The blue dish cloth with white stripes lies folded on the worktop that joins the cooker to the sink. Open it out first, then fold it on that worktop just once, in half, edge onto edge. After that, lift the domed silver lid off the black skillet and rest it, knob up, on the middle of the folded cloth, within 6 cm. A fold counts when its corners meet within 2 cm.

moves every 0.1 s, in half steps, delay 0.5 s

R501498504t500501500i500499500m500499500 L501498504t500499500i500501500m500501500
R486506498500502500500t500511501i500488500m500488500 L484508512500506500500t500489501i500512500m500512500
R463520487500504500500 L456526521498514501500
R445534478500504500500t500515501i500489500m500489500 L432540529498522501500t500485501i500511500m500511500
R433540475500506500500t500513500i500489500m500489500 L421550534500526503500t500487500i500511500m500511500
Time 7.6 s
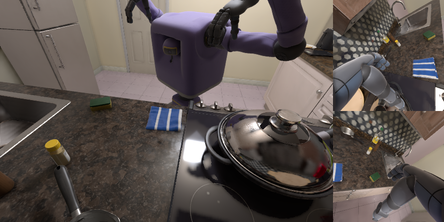C538 R470527450500600499419499441083t517489604i526592607m507592607e447496528 L541531376500600500581500559083t517511604i526408607m507408607e610542397

R429542472500506500500t500513500i500488500m500488500 L416552538500528503500t500487500i500512500m500512500
R429544472500506500500t500505500i500488500m500488500 L416552538500528503500t500494500i500512500m500512500
R430544471498508501500t500505500i500495500m500495500 L416552538501528504500t500495500i500505500m500505500
R430542471498508501500i500496500m500496500 L416554538499528506500t500501500m500501500
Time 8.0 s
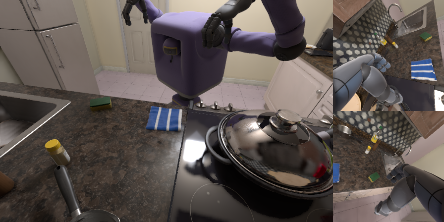C538 R465530447500600500418500443067t517499605i526582607m507582607e446497527 L535535379499600499585501553067t517501605i526418607m507418607e610542397

R429542470500506500500t500503500 L416554538499528506500t500492499i500505498m500503499
R427542471500506500500t500502500i500496499m500497499 L415554539500528503500t500498500i500502500m500502500
R429544472500506500500t500509499i500492498m500496499 L418554537500530503500t500492499i500507498m500504499
R430542471498506501500t500501500i500501500m500501500 L425554532499530506500t500501500i500500501m500500501
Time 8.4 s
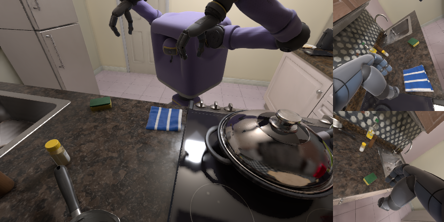C538 R449539440500600500415500447042t517511606i526568607m507568607e442504525 L517547385498600500594502535041t517489606i526432607m507432607e609534398

R434540473498506501500i500502500m500502500 L435558527499528506500i500499500m500499500
R444534476498506501500e503546470 L443562524500522503500
R453528482500506500500i500501500m500501500e506546471 L457558519500516503500i500499500m500499500
R463522487 L471548514500514503500
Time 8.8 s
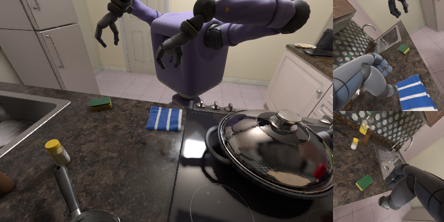C538 R434549433500600500413500451035t517514606i526565606m507565606e439512520 L499560393496600500599504514034t517484605i526434606m507434606e600519397

R479510495 L484528509500510503500
R493502500 L495510506
L501498504
hold
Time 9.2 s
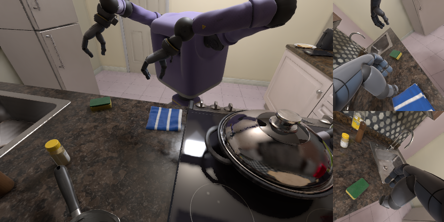C538 R420558426500600500411500455035t517515606i526566606m507566606e440521515 L485573398495600501600505496035t517485605i526434606m507434606e585514394

hold
hold
hold
R503496508 L502494506
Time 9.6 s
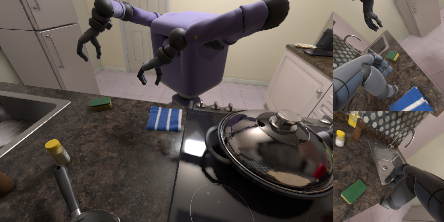C538 R416560424500600500410500456035t517515606i526566606m507566606e441525511 L482579399493600501599507490036t517485605i526434606m507434606e579515392

hold
hold
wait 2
R501506504e501510494 L500506503e497516495
R500520503e497522495 L500520503e495530493
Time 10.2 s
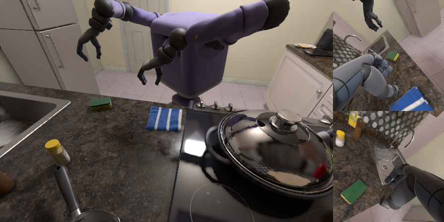C538 R416560424500600500410500456035t517515606i526566606m507566606e440525512 L482579399493600501599507490036t517485605i526434606m507434606e579515392

R498538501e489536495 L501536502e494544492
R498546501e485544496 L498544501e494546492
R500554503e482548498 L500554503e490550490
R501544504e483542497 L501546504e493544490
R501534504e488536497 L502534503500500500500e495536493
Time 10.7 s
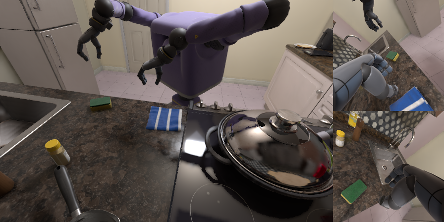C538 R416561425500600500410500456035t517515606i526566606m507566606e440525512 L482579399493600501599507490036t517485605i526434606m507434606e579516392

R502528506e489532495 L502528503e494534495
R501530504e489534495 L501528504e494536495
R501530504e488536494 L500532503e495540493
R501536504e487540495 L501536502e495542493
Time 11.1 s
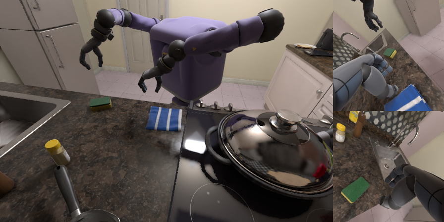C538 R416571424500600500410500456035t517515606i526566606m507566606e437534512 L482590399493600501599507490036t517485605i526434606m507434606e579526390

R502534503e485538496 L502534503e497542492
R502530503e487536495 L502532503e495540493
R503528505e485534496 L502528503e497538495
R503520505e486532498 L503520505e501540494
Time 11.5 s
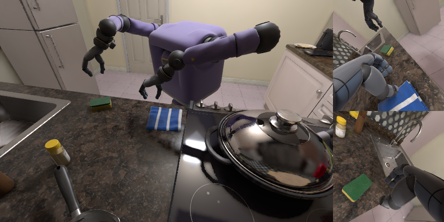C538 R416579424500600500410500456035t517515606i526566606m507566606e434541512 L482597399493600501599507490036t517485605i526434606m507434606e579534389

R502506506 Le500524497
hold
hold
hold
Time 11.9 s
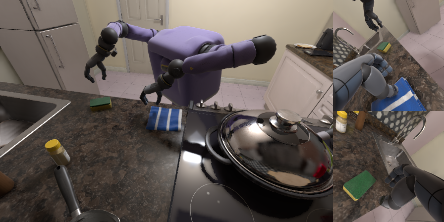C538 R416587424500600500410500456035t517515606i526566606m507566606e430548512 L482605399493600501599507490036t517485605i526434606m507434606e579543388

hold
hold
L500502503
L500506500498500501500
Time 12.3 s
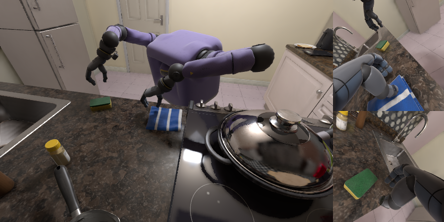C538 R416590425500600500410500456035t517515606i526566606m507566606e428552512 L482608399493600501599507490036t517485605i526434606m507434606e580548387

L499508498
L498508497
L499508498
L501506502
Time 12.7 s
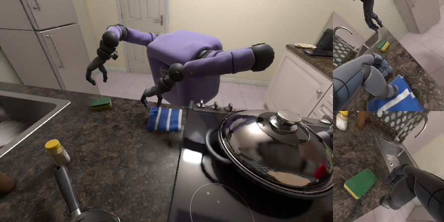C538 R416590425500600500410500456035t517515606i526566606m507566606e428552512 L482608399493600501599507490036t517485605i526434606m507434606e580548387

L501506504
L500506503
L501508502
L501508502
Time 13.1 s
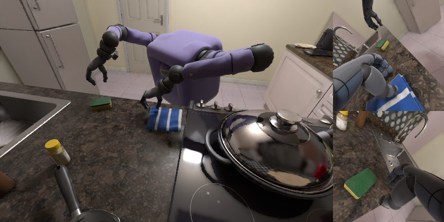C538 R416590425500600500410500456035t517515606i526566606m507566606e428552512 L482610398493600501599507490036t517485605i526434606m507434606e579548387

L502506503
L501506504
L501506504
L501506502
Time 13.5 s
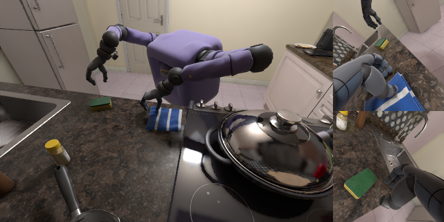C538 R416590425500600500410500456035t517515606i526566606m507566606e428552512 L481612398493600501599507490036t517485605i526434606m507434606e578549387

L501496502
hold
hold
Lt500500501
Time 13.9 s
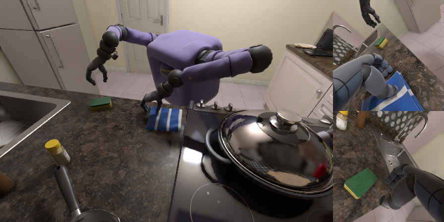C538 R416590425500600500410500456035t517515606i526566606m507566606e428552512 L482614398493600501599507490036t517485605i526434606m507434606e578549386

hold
hold
L502500503
L502502503t500501500
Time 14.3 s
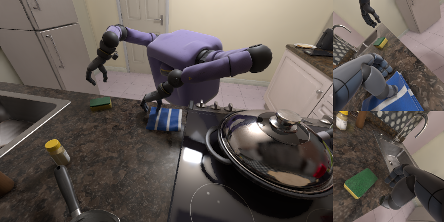C538 R416590425500600500410500456035t517515606i526566606m507566606e428552512 L481614398493600501599507490036t517485605i526434606m507434606e578549386

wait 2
L504502502t500495500i500505500m500505500
L507502503500500503500
L508502501t500495500i500505500m500505500
L508502501500500503500t500495500i500505500m500505500
L508502501500500503500t500495500i500505500m500505500
L508502501501498504500t500495500i500505500m500505500
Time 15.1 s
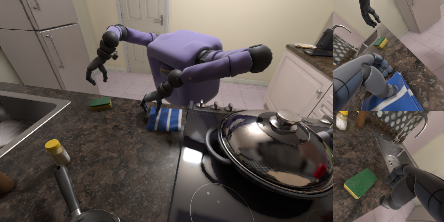C538 R416590425500600500410500456035t517515606i526566606m507566606e428552512 L481614398493600501599507490035t517485606i526434606m507434606e578549386

L508502501t500495500i500505500m500505500
L508502501500500503500t500495500i500505500m500505500
L508502501500502503500t500495500i500505500m500505500
L508502501501500504500t500495500i500505500m500505500
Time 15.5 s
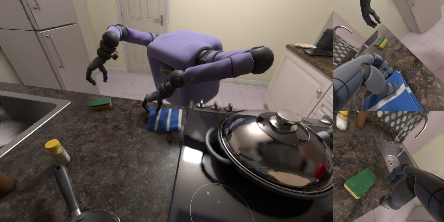C538 R416590425500600500410500456035t517515606i526566606m507566606e428552512 L483614398491600500599509490025t517480606i526440606m507440606e580550386

L508502501t500494500i500505500m500505500
L508502501500500503500t500494500i500505500m500505500
L507502503t500494500i500505500m500505500
L501502504t500494500i500505500m500505500
